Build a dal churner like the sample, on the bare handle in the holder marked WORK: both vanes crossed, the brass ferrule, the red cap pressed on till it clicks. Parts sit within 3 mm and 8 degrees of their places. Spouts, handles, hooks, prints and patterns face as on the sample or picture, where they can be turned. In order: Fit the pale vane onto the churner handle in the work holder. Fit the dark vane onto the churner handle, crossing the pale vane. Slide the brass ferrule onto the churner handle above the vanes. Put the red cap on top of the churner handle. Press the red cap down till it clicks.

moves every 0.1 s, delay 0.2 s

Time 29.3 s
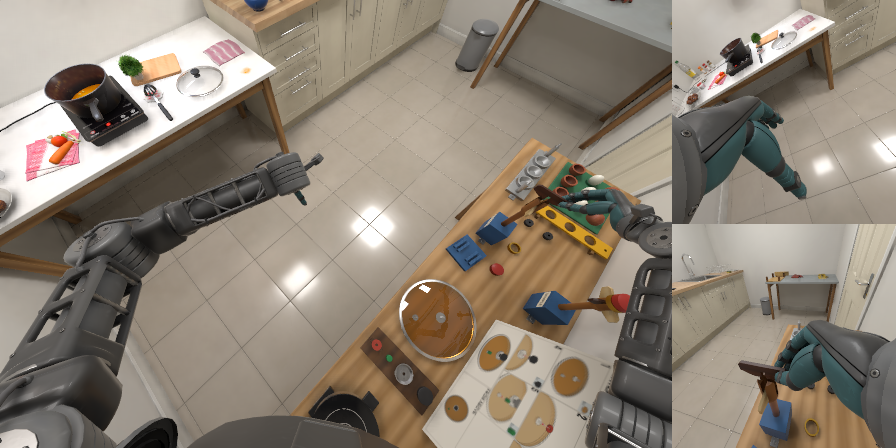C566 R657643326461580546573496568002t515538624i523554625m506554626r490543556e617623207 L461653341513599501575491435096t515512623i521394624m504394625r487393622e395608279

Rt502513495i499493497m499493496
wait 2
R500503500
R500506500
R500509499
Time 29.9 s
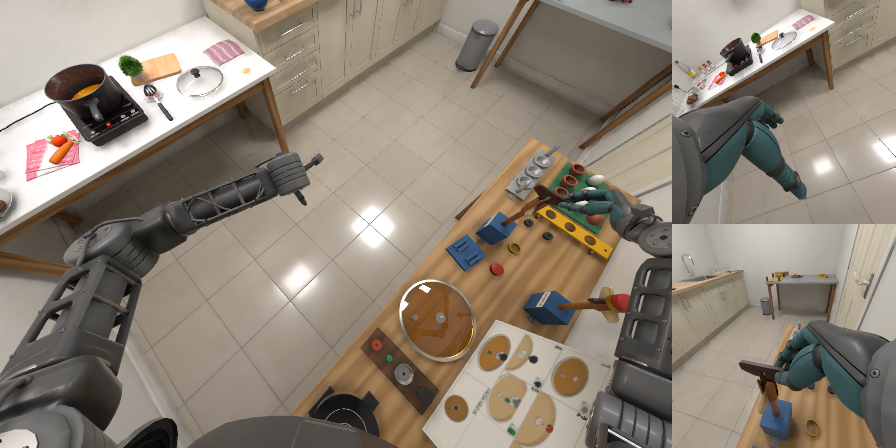C566 R657643326461580546573496568001t515538624i524554625m506554625r490543556e617623207 L461653341513599501575491435096t515512623i521394624m504394625r487393622e395608279

R501509499
R501511500
R500513501
R500515501
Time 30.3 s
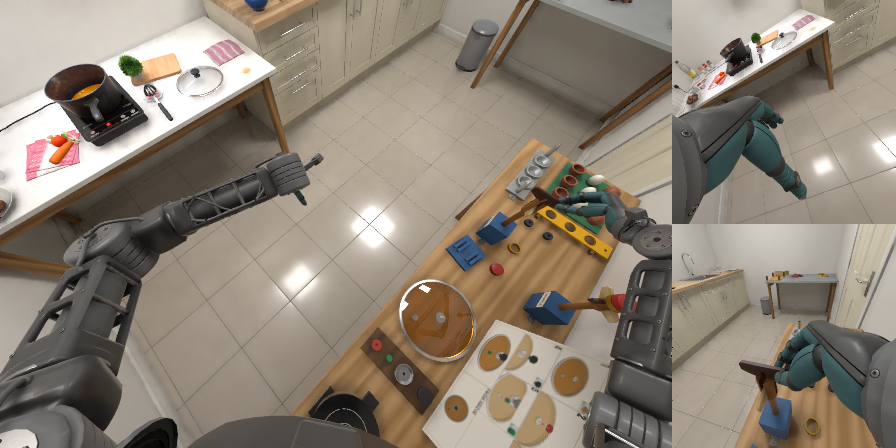C566 R657646325461580546573496568001t515538624i524554625m506554625r490543556e616624207 L461653341513599501575491435096t515512623i521394624m504394625r487393622e395608279

R500516500m500494498
R500516500
R500515500
R500514500
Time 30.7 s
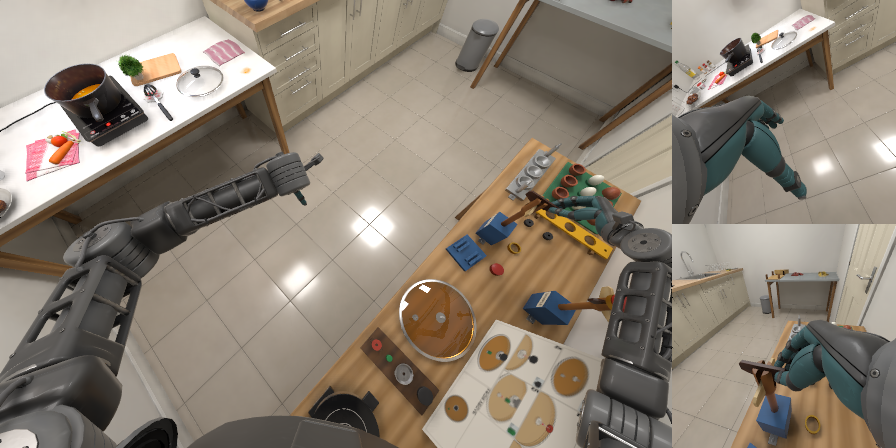C566 R657653326461580546573496568001t515538624i524554625m506554626r490543556e615626208 L462653341513599501575491435096t515512623i521394624m504394625r487393622e395608279

R500512500
R500507500
R500503500
hold
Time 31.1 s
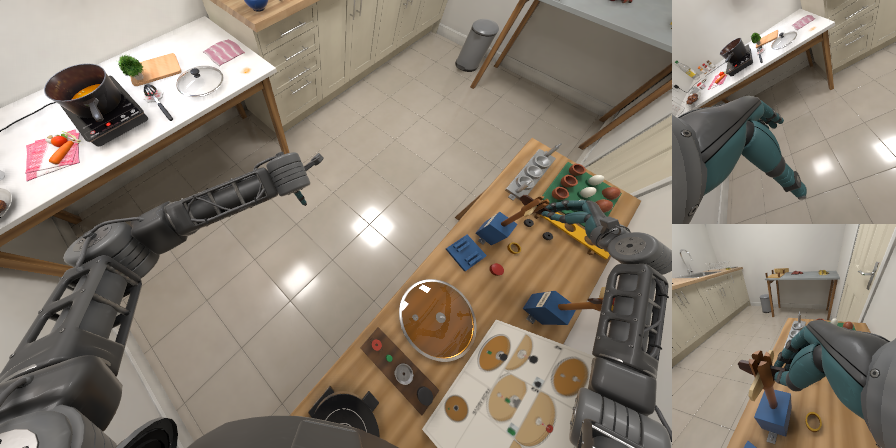C566 R657658326461580546573496568001t516538624i524554625m506554626r490543556e614627208 L461653341513599501575491435096t515512623i521394624m504394625r487393622e395608279

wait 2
Rt500507498i499497499m500497498
Rt501500500i500499500m500499500
Rt500498500i500502500m500502500
Rt500496500i500504500m500504500
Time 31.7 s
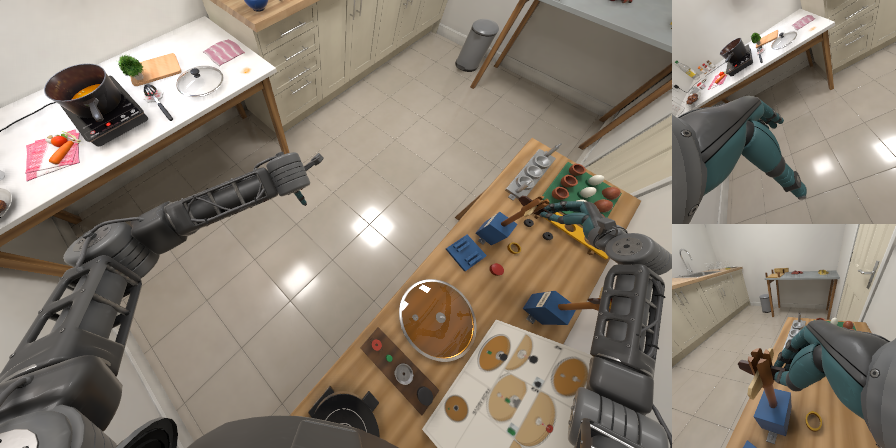C566 R657658326461580546573496568002t515538624i524555625m506554626r490543556e613627208 L461653341513599501575491435096t515512623i521394624m504394625r487393622e395608279

Ri500504500m500504500
Ri500504500m500504500
Rm500504500r500498504
Rr500497506
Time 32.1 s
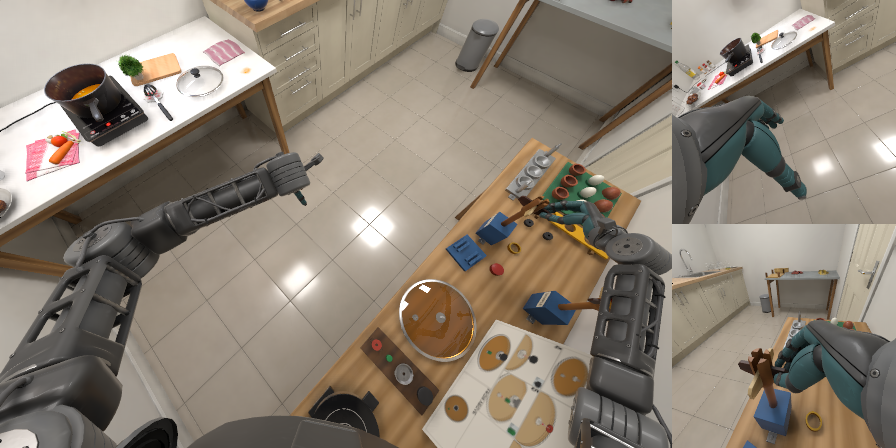C566 R657658326461580546573496568010t515534624i524559625m506558626r490543556e613627208 L461653341513599501575491435096t515512623i521394624m504394625r487393622e395608279

R503499498t500489500i500511500m500511499r500497507
R507497493i500511500r500499506
R513493486m500508500r500500504
R519488481
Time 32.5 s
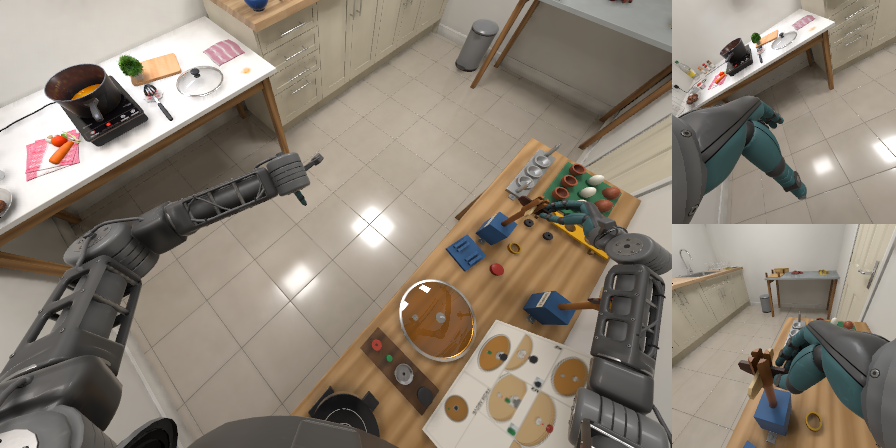C566 R658658325461580546573496568022t515529624i524565625m506566625r490540562e614626207 L461653341513599501575491435096t515512623i521394624m504394625r487393622e395608279

R520486480r500500501
R516488484r500500501
R509493490
hold
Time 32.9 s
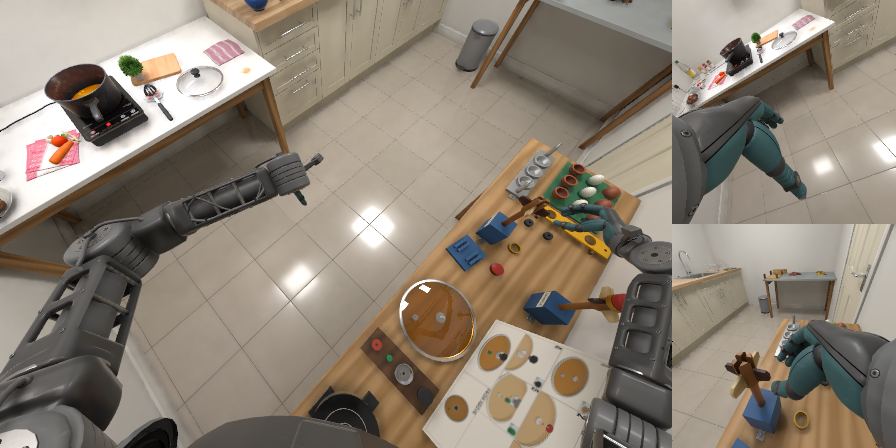C566 R665653318461580546573496568034t515523624i524571625m506571626r490540565e617624203 L462653341513599501575491435096t515512623i521394624m504394625r487393622e395608279

hold
hold
Rt500499501i500502501m500500499
R500500500t499492502i498510502m499491495
Rt500480502i496522502m499478478
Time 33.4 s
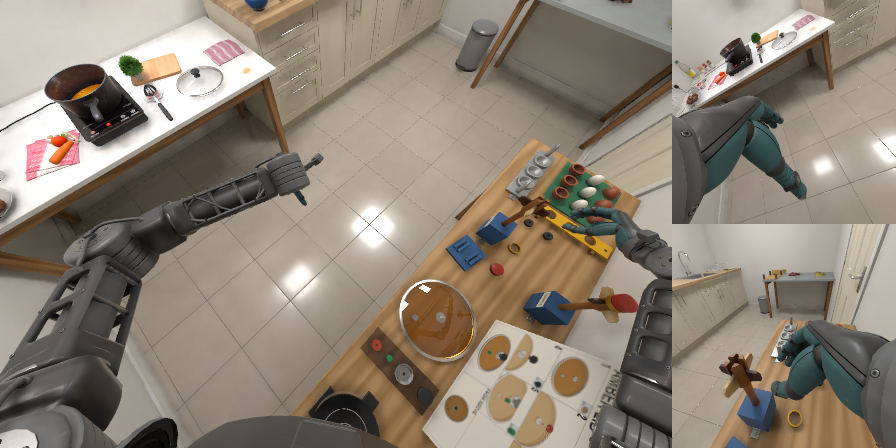C566 R667652316461580546573496568034t515522624i524571625m506571626r490540566e617623202 L461653341513599501575491435096t515512623i521394624m504394625r487393622e395608279

Rt500471499i494528499m499473459
Rt500474497i494524496m499482460
Rt500483497m500494476
Ri497505498m501499490
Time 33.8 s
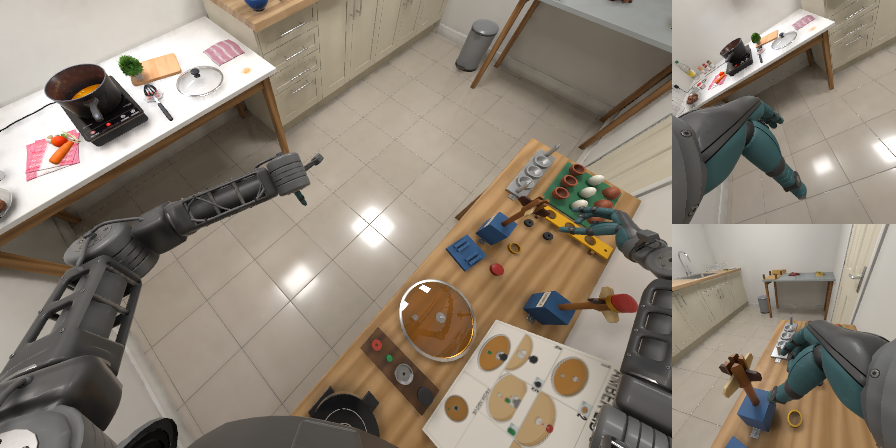C566 R667652316461580546573496568057t515499626i520597627m505545594r490540566e617623202 L461653341513599501575491435096t515512623i521394624m504394625r487393622e395608279

Rm501500495
Ri499500500m501501496
R500503501500502500500t500511501i499489501
R500507503500505500500t500517502i499483502e499501498
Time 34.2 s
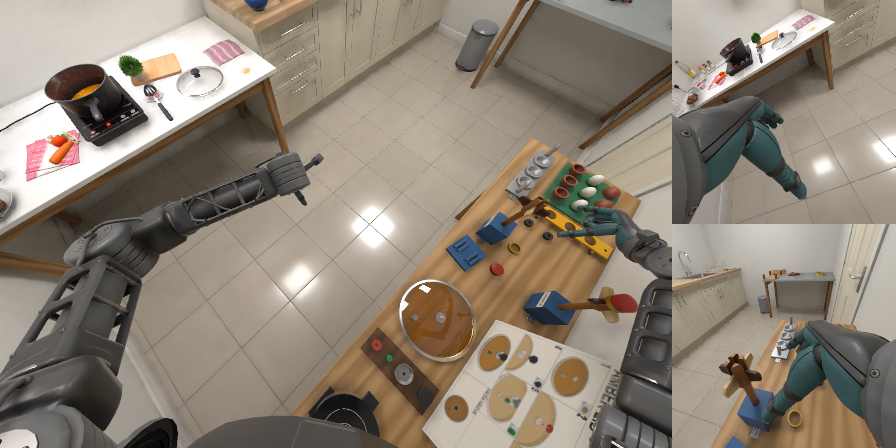C566 R667652316461580546573496568071t515488623i516605624m506543576r490540566e617623202 L461653341513599501575491435096t515512623i521394624m504394625r487393622e395608279

R500513506501510501500t500515501i500485501
R501519508501514501500t500512500i500489500
R500525509502517501500t500502500i500499500m500500499
R500526508502518501500t500507500i500492500m500500498r500500498
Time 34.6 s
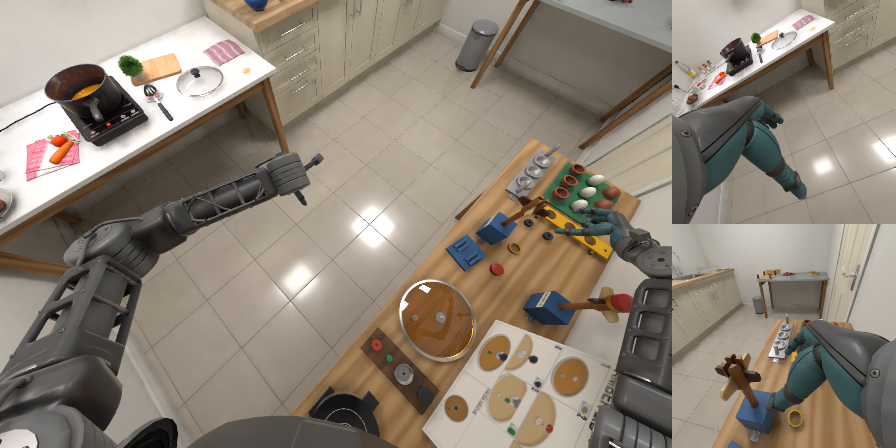C566 R667656318465579550579496561048t515504625i515589626m506544575r490540566e615626202 L462653341513599501575491435096t515512623i521394624m504394625r487393622e395608279

R500527506502519501500t500502500i500499500m500500499r500500499
R501528505502519501500t500508500i500493500m500500499r500500499
R500530503502519501500t500501500i500501500m500500501r500500501
R500532500501519501500t500503500i500495500
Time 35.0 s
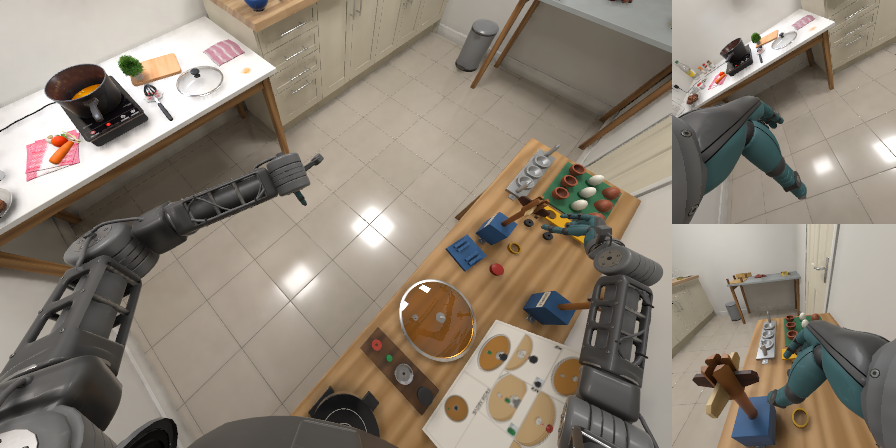C566 R668667321478577560592496538039t515509625i515583626m506544573r490540565e607634206 L462653341513599501575491435096t515512623i521394624m504394625r487393622e395608279

R500534496501520500500t500498500i500502500
R501535492501520500500t500499500
R500538486501519501500
R500541481502519501500
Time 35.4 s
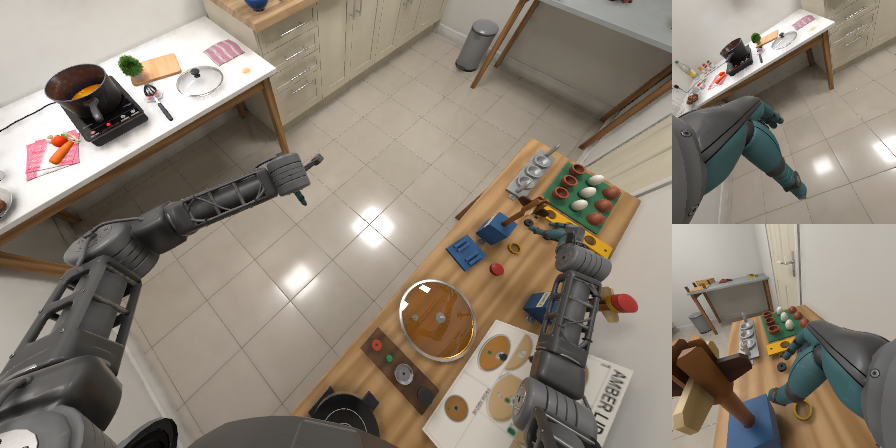C566 R668680321494576565599497512036t515511625i515581626m506544574r490540566e593642212 L462653341513599501575491435096t515512623i521394624m504394625r487393622e395608279

R500542477502518500500
R499541477501517500500e473508509
R499534480500514501500e485504504
R500523485500510500500e496501499
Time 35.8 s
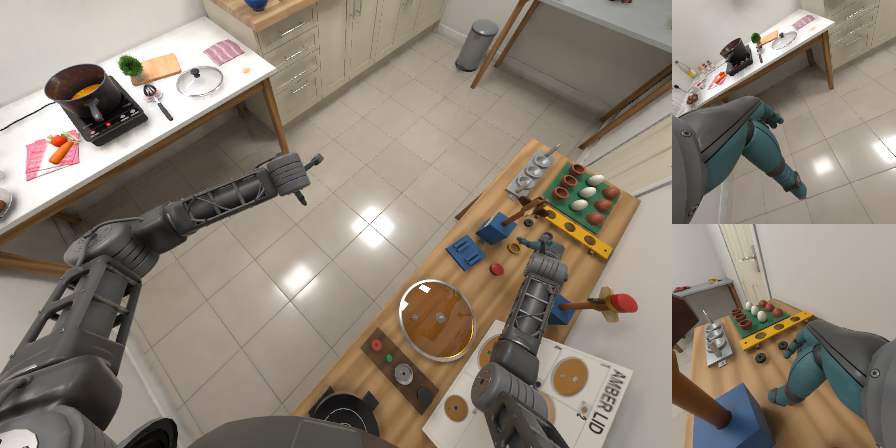C567 R672692315510574566599499486038t515511625i515583626m506544574r490540566e584641218 L465648344513599501575491435096t515512623i521394624m504394625r487393622e399603282

R500513491500506500500e501500497
hold
hold
hold
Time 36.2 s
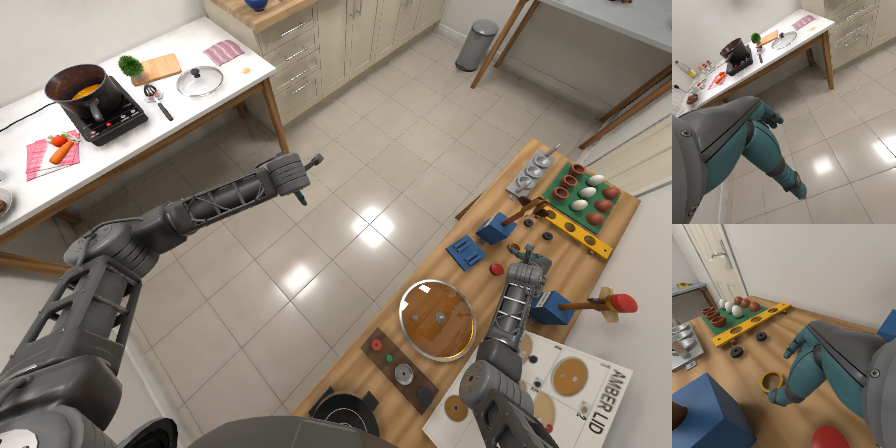C566 R668706307518574565597500474038t515511625i515583626m506544574r490540566e579647215 L461654341513599501575491435096t515512623i521394624m504394625r487393622e395608279

R500500500
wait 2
R502505505
R503510510
R505514514t500504500i500496500m500500499
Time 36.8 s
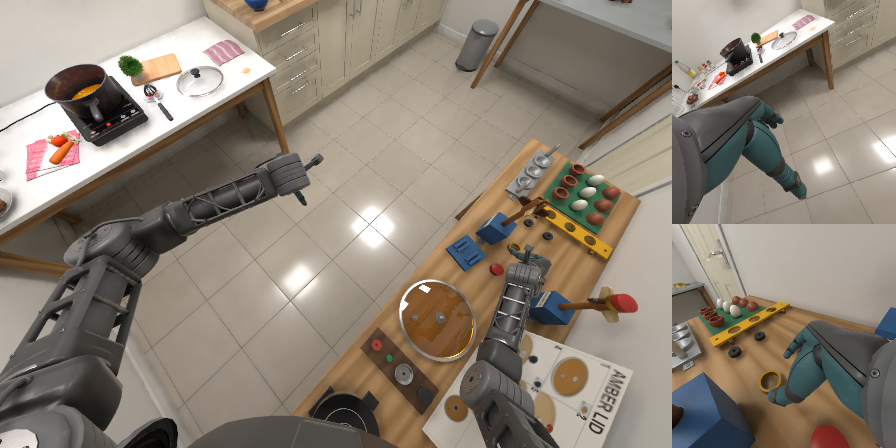C566 R668706307518574565597500474038t515511625i515583626m506544574r490540566e579647216 L461654341513599501575491435096t515512623i521394624m504394625r487393622e395608279

R505516514t500502500i500498500m500499500
R504515511t500504500i500496500m500500499
R502511508t500504500i500496500m500500501
R501508504i500495500
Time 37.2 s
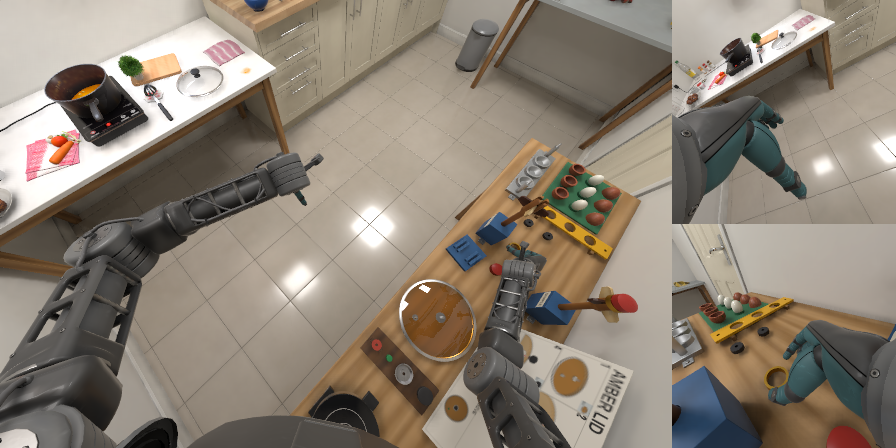C566 R670712313517574565597500474034t515513625i515581626m506543574r490540566e583642226 L461654341513599501575491435096t515512623i521394624m504394625r487393622e395608279

R501505502t500504500i500495500
Rt500504500i500494500
R500500501t500504500i500494500
Rt500501500i500494500
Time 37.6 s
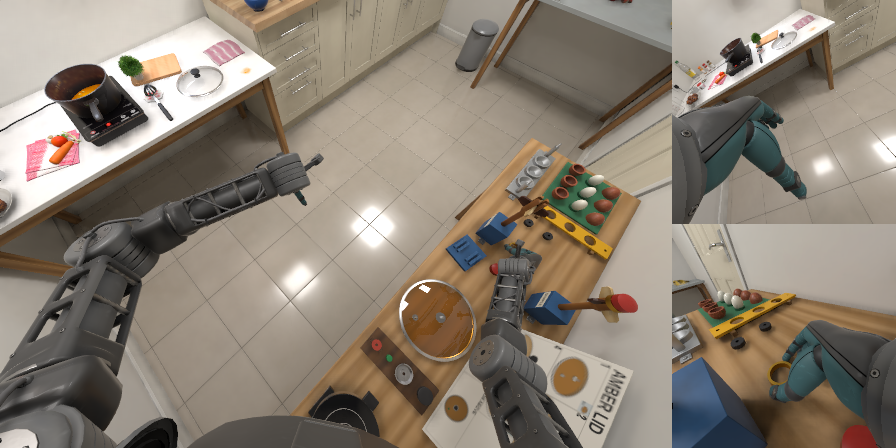C566 R670715315517574565597500474028t515517625i515575626m506544575r490540566e584640229 L461654341513599501575491435096t515512623i521394624m504394625r487393622e395608279

Rt500504499i501495499m500500499
Rt500510498i501491498m500500497r500500498
R500498500t501515497i502487497r500500497
R500494500m500500497
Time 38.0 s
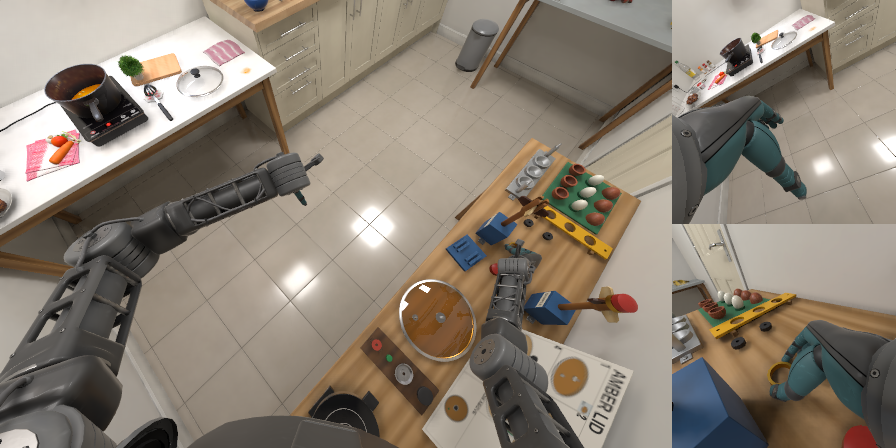C566 R670715315517574565597500474026t515518625i515572626m506544574r490540566e584640229 L461654341513599501575491435096t515512623i521394624m504394625r487393622e395608279

R500487500t501515498i501486497m500500497r500500497
R500478500t501514498m500500497r500500497
R499465500m500500497
R499455500m500500497r500500497
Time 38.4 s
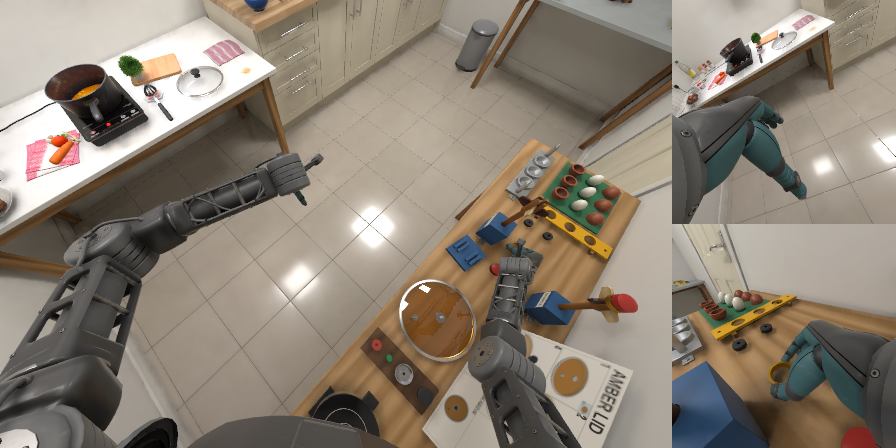C566 R670712315517574565597500474024t515519624i515572626m506544570r490540562e582642226 L461654341513599501575491435096t515512623i521394624m504394625r487393622e395608279

R499449500
R499447500m500500497r500501497
R499445500e502503489
R499445500m500500497r500501498
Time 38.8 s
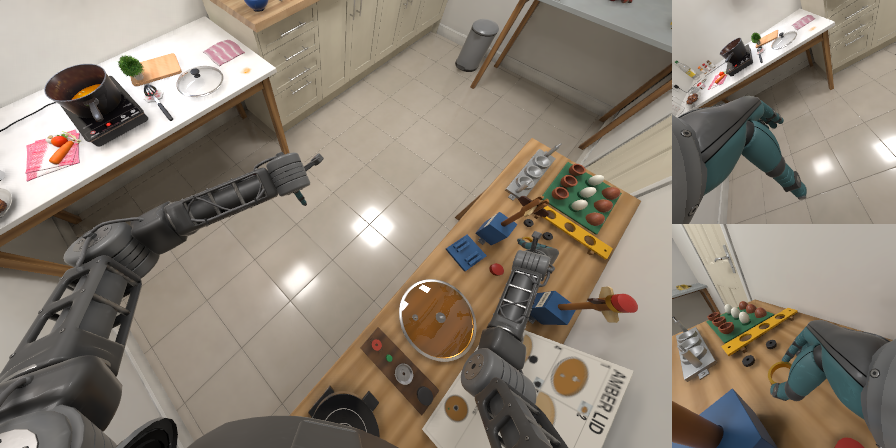C566 R670693315518574565597500474024t515519624i514572625m506544567r490540559e579646220 L461654341513599501575491435096t515512623i521394624m504394625r487393622e395608279

R500446499
R499446500
R495446501m500501499r500502499
R489448502e502498504
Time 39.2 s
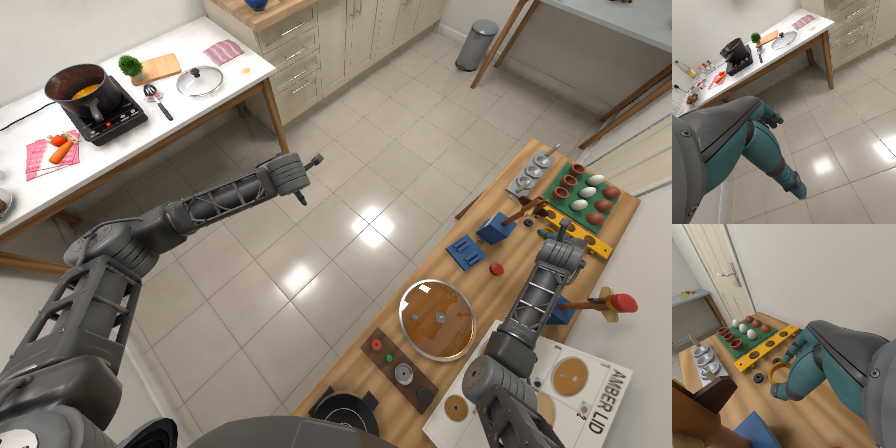C567 R674665317518574565596500474024t515519624i514572625m506544564r490542556e584640221 L465648344513599501575491435096t515512623i521394624m504394625r487393622e399603282

R477455504
R466463505
R459476506e493503496
R458487507e497504491
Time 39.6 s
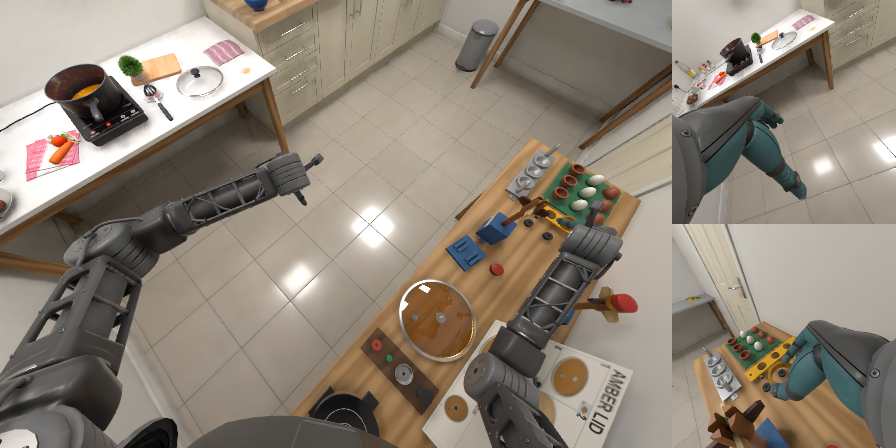C567 R667645318518574565596500474024t515519624i514572625m506545563r490543556e583640223 L465648344513599501575491435096t515512623i521394624m504394625r487393622e399603282

R468496505e502503489
R478500504e505501491
R489500502e506499493
hold
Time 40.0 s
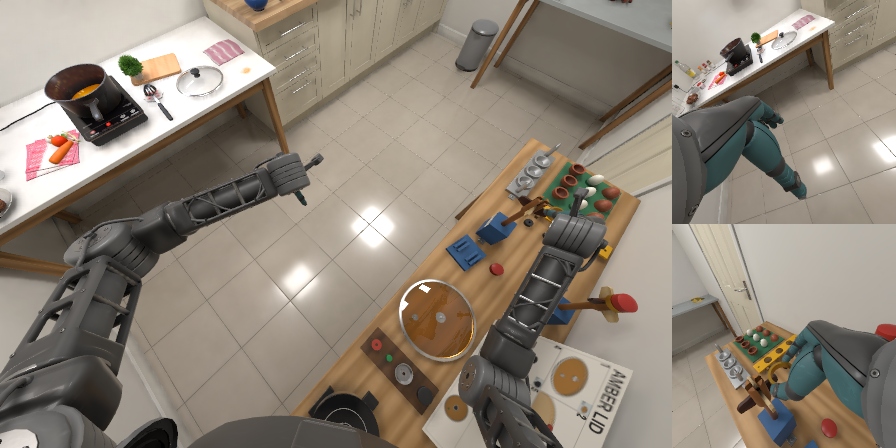C567 R652640320518574565596499473024t515519624i514572625m506545563r490543556e583641219 L465648344513599501575491435096t515512623i521394624m504394625r487393622e399603282

R500500500
hold
hold
hold
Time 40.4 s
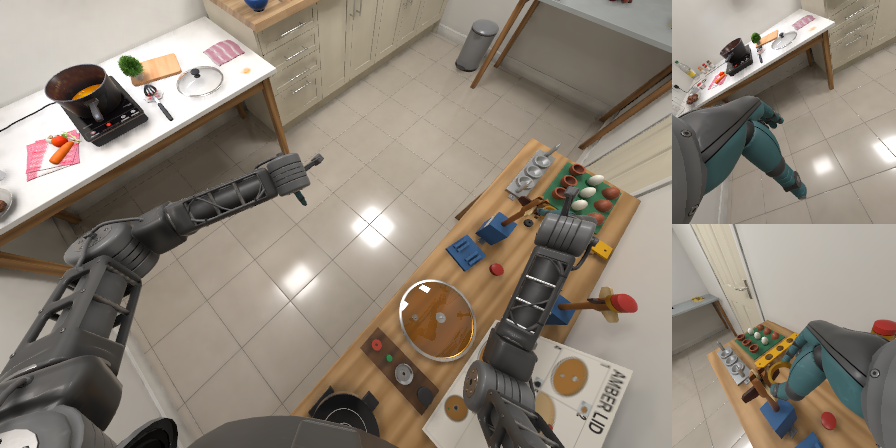C566 R646645318518574565597500474024t515519624i514572625m506545563r490543556e580647216 L461654341513599501575491435096t515512623i521394624m504394625r487393622e395608279

R503500508
R506500516
R508500524500500501500
R509501527
R508503524
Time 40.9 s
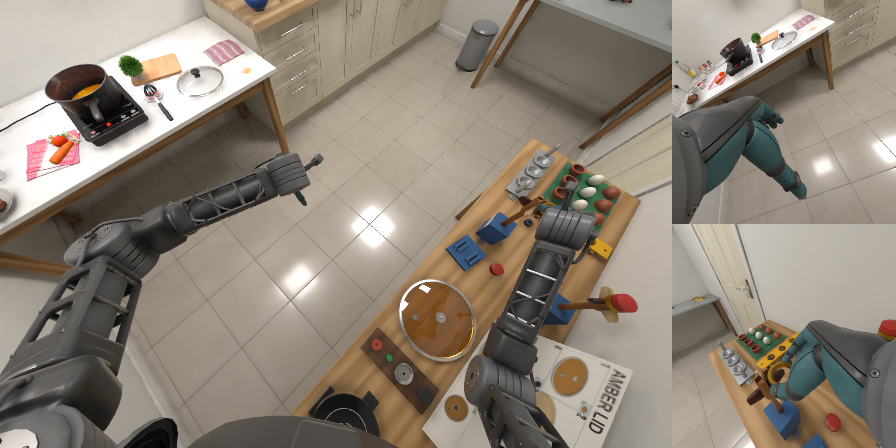C567 R652640326518574565596500474024t515519624i514572625m506545563r490543556e585639224 L465648344513599501575491435096t515512623i521394624m504394625r487393622e399603282

R506505516
R503504507
R501502502
hold
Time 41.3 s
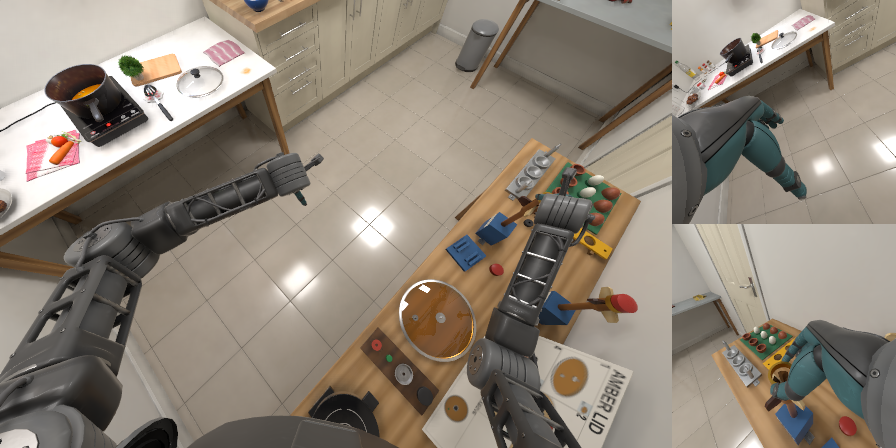C566 R651647331517574565597501474024t515519624i514572625m506545563r490543556e582642228 L461654341513599501575491435096t515512623i521394624m504394625r487393622e395608279

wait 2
R499503500
R499505500
R499508501500500501500
R500508501
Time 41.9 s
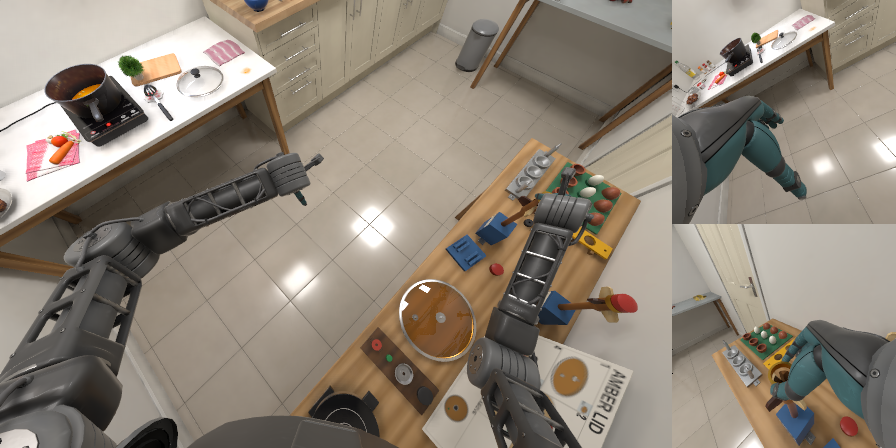C566 R651648331517574565597501474024t515519624i514572625m506545563r490543556e582642227 L462654341513599501575491435096t515512623i521394624m504394625r487393622e395608279

R501509500
R500510499
R500510500
R500509500
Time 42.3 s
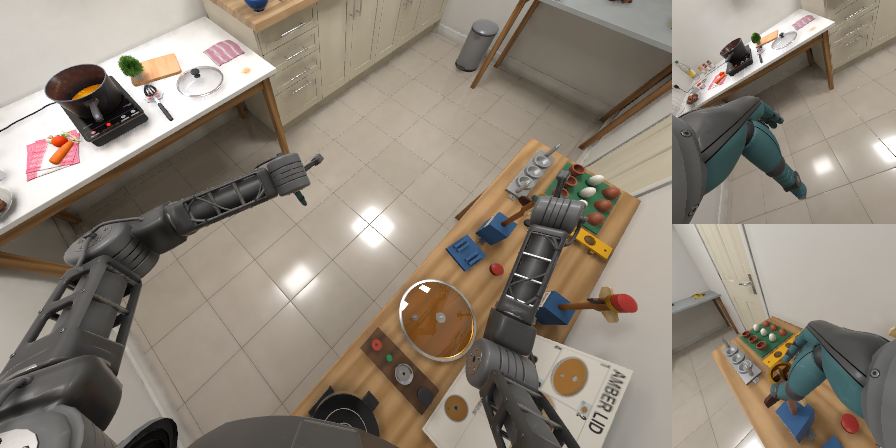C566 R651652331516574565597501474024t515519624i514572625m506545563r490543556e581642227 L461654341513599501575491435096t515512623i521394624m504394625r487393622e395608279

hold
hold
R500501500
hold
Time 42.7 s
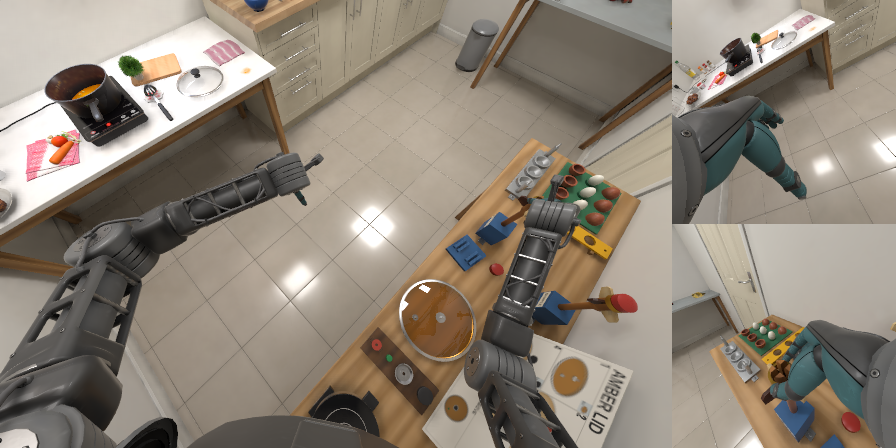C566 R651654331516574565597501474024t515519624i514572625m506545563r490543556e581643226 L462654341513599501575491435096t515512623i521394624m504394625r487393622e395608279

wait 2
Rt500507499i501493499
Rt499500500i500499500
Rt500498500i500502500
Rt500496500i500504500
Rt500494500i500508500m500499503r500499502
Rm500499506r500499505
Rt500499500i500504500r500499505
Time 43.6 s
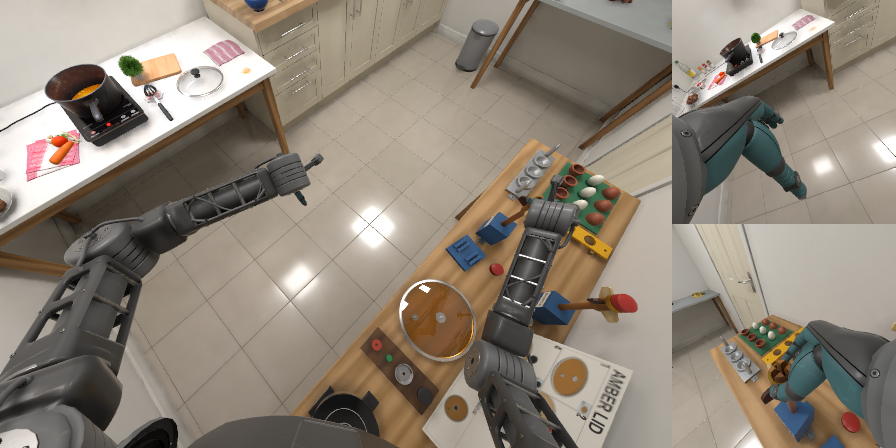C566 R651655331516574565597501474029t515516625i514575626m506545563r490543556e581643226 L461654341513599501575491435096t515512623i521394624m504394625r487393622e395608279

Rm500500506r500499505
R499497497t501498500i501503500m500500506r500499505
R498493493t500497500r500499504e503502493
R495492482r500499503
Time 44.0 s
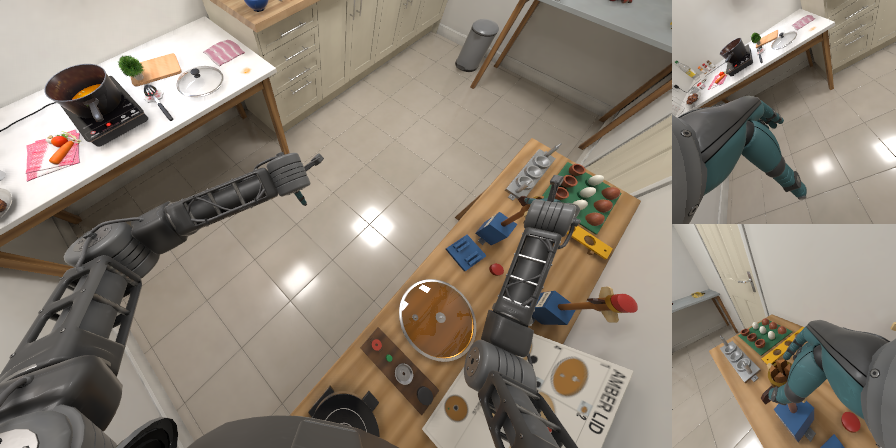C566 R651655331516574565597501474034t515513625i514581626m506543570r490542562e581643226 L461654341513599501575491435096t515512623i521394624m504394625r487393622e395608279

R492491469i500501500r500499502
R489501460500502500500
R488514457501506499500e485514462
R488527459502510499500e491511458
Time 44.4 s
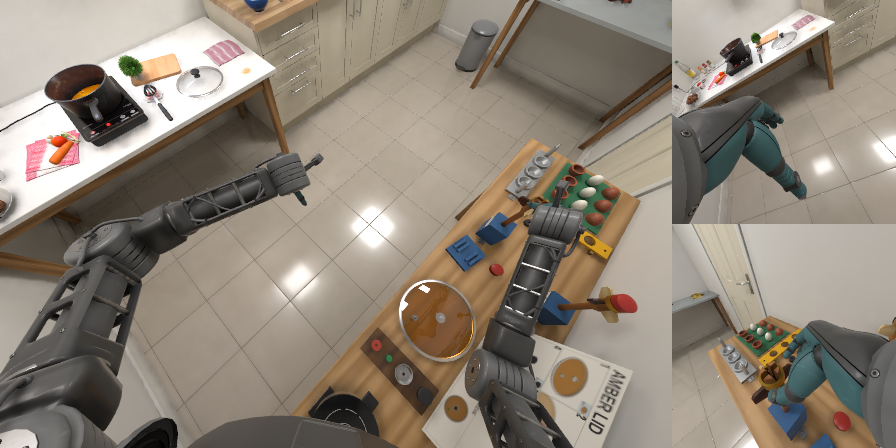C566 R648651322517574565596501474038t515510625i515583626m506543574r490540566e579647217 L461654341513599501575491435096t515512623i521394624m504394625r487393622e395608279

R489536463502513499500e491508461
R491541466502514498500e495505465
R491543468502514498500e492504470
R492545470502514499500e497502474
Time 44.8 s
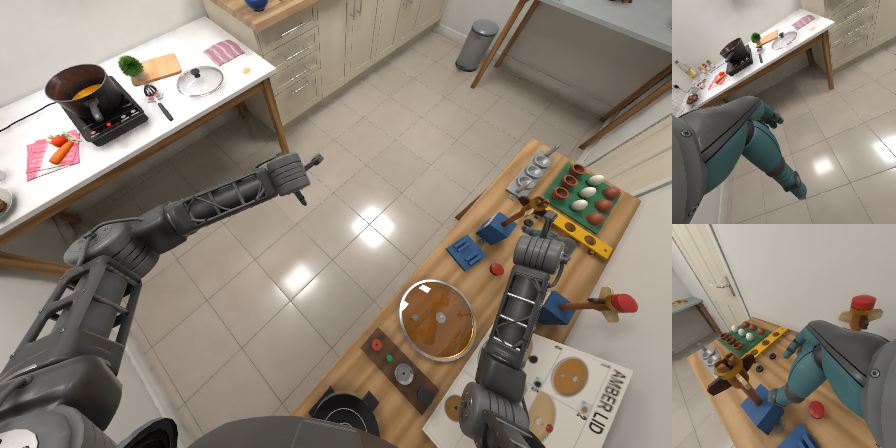C566 R644663305528572563591500460039t515510625i515583626m506543574r490540566e575650201 L462654341513599501575491435096t515512623i521394624m504394625r487393622e395608279

R492547473503513499500e493501482
R494549478502512498500e496500489
R494551483502512499500e499500497
R497550488502511499500e498501505
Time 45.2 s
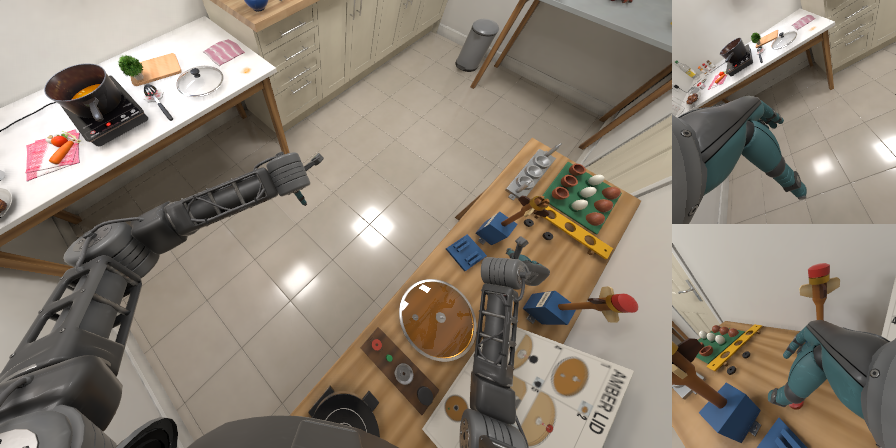C567 R645676295541569559582500443039t515510625i515583626m506543574r490540566e577645195 L465648344513599501575491435096t515512623i521394624m504394625r487393622e399603282

R498547493502509499500e493502513
R498539497501507499500e493502515
R498528499501505500500
R501516500
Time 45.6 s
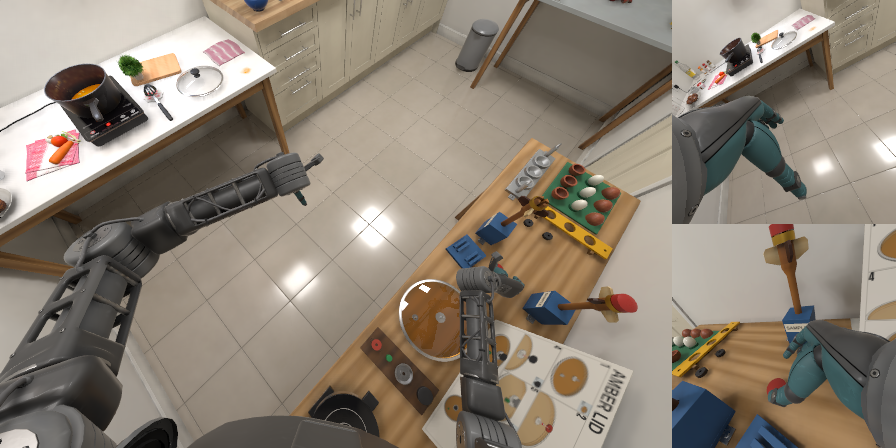C567 R644696291551567554573500432039t515510625i515583626m506543574r490540566e575646198 L465648344513599501575491435096t515512623i521394624m504394625r487393622e399603282

R501507500500501500500
hold
hold
hold
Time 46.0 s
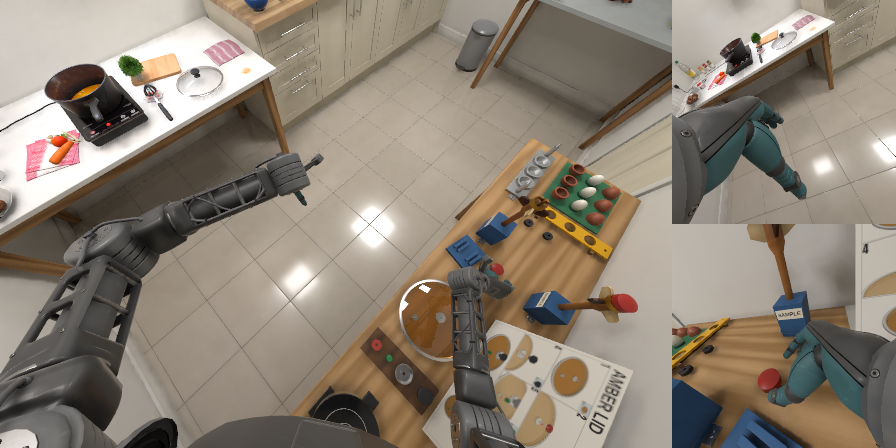C567 R644702290553566553571500429039t515510625i515583626m506543574r490540566e574646201 L465648344513599501575491435096t515512623i521394624m504394625r487393622e399603282

hold
R504504504
R508508508
R512511512t500505500i500495500r500500499
R513512512t500503500i500497500r500500501
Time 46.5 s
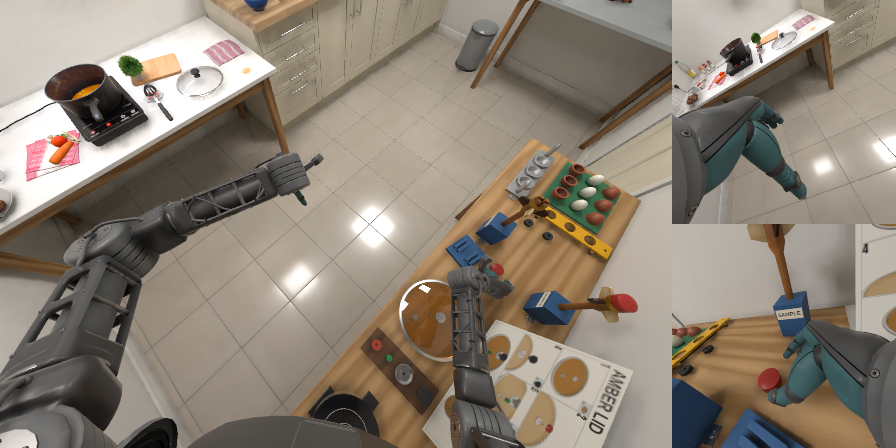C567 R645703291553566553571500429039t515510625i515583626m506543574r490540566e575646203 L465648344513599501575491435096t515512623i521394624m504394625r487393622e399603282

R510512510t500505500i500496500r500500499
R507510506i500496500r500500501
R504508504t500504500i500495500
R503505502t500504500i500495500
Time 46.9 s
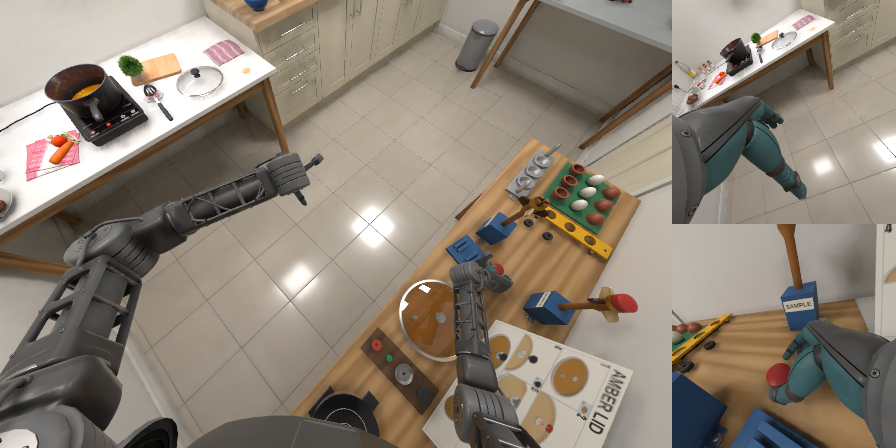C566 R646713293553566553571500429033t515514625i515580626m506543574r490540566e574650208 L462653341513599501575491435096t515512623i521394624m504394625r487393622e395608279

Rt500504500i500494500
Rt500504500i500494500
Rt500502499i500497499
Rt501507499i501494499m500500499r500500498
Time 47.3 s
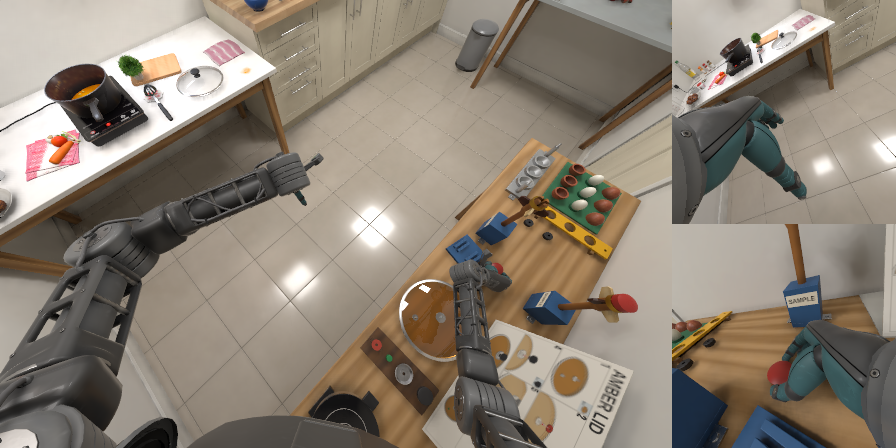C566 R647715294553566553571500429026t515518625i515574626m506543574r490540567e574650209 L461653341513599501575491435096t515512623i521394624m504394625r487393622e395608279

Rt501512498i501489498m500500497r500500497
R500498500t501514498i501487498
R500494500t501514497i501486497m500500497r500500497
R500486500500499500500m500500497r500500497
R500478500500498500500m500500497
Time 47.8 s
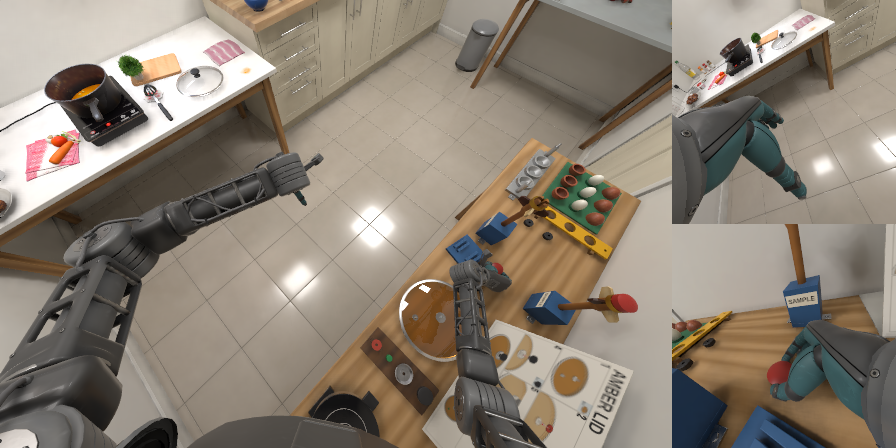C566 R647714294553566553571500429025t515519624i515572626m507544571r490540564e574650208 L461653341513599501575491435096t515512623i521394624m504394625r487393622e395608279

R500465499500496500500m500500497r500500497
R500455499500494500500e506500476
R500448501500492500500m500500497r500501497e509499476
R501447505500491500500e511498481
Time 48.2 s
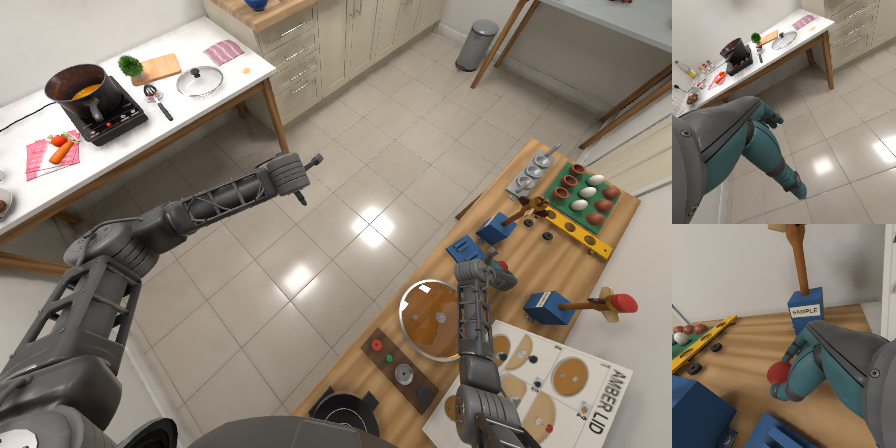C566 R647703294550566555574500432024t515519624i515572625m507544567r490540560e575650201 L461653341513599501575491435096t515512623i521394624m504394625r487393622e395608279

R501447511500489500500e512497488
R501448516500488499500t500514498m500501498r500501498e515495495
R501450521500488499500e517494501
R501453525500487500500e519493507
